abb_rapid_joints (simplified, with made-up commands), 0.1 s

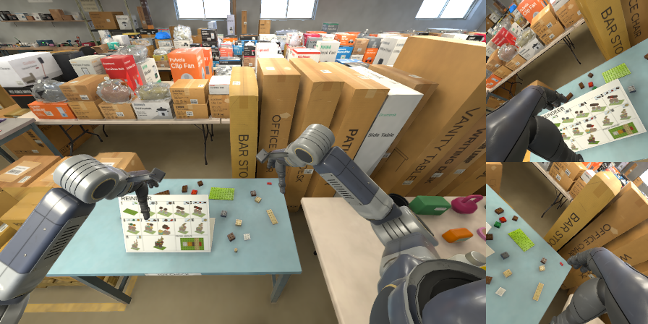R joints 49 64 -61 111 45 -97 39, 501 -209 1268, 0 0 -100, 100 0 0, 96, tips 15 -12 123, 21 106 124, 4 106 125, -13 107 122, -28 104 102. L joints 48 62 -62 113 42 -98 41, 493 194 1260, 0 0 -100, -100 0 0, 96, tips 15 12 123, 21 -106 124, 4 -106 125, -13 -107 122, -28 -104 102. Torso joints 821. Base. Head -11 41. Camera 115 -18 1691, 74 -15 -65, -19 -98 0
T_ROB_R: MoveAbsJ [48.6,64.1,-60.8,110.7,44.6,-97.5,39.4], v10, fine, tool0;
T_ROB_R: g_MoveTo 96.0;
T_ROB_R: Set_thumb [14.9,-12.0,123.1];
T_ROB_R: Set_index [21.1,105.6,124.2];
T_ROB_R: Set_middle [3.9,106.3,125.3];
T_ROB_R: Set_ring [-12.6,106.7,121.6];
T_ROB_R: Set_little [-28.2,104.3,102.2];
T_ROB_L: MoveAbsJ [47.6,62.0,-61.8,112.7,42.1,-98.4,41.0], v10, fine, tool0;
T_ROB_L: g_MoveTo 96.0;
T_ROB_L: Set_thumb [15.0,12.0,123.1];
T_ROB_L: Set_index [21.1,-105.7,124.2];
T_ROB_L: Set_middle [4.0,-106.2,125.3];
T_ROB_L: Set_ring [-12.5,-106.9,121.5];
T_ROB_L: Set_little [-28.1,-104.4,102.2];
Set_torso [820.6];
Set_base [0.0,0.0,0.0];
Set_head [-11.2,40.6];

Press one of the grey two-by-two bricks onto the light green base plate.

T_ROB_R: MoveAbsJ [48.5,64.2,-60.8,110.4,44.6,-97.4,39.4], v200, fine, tool0;
T_ROB_L: MoveAbsJ [47.5,62.0,-61.8,112.4,42.1,-98.3,40.9], v300, fine, tool0;
Set_base [39.4,25.8,-0.9];
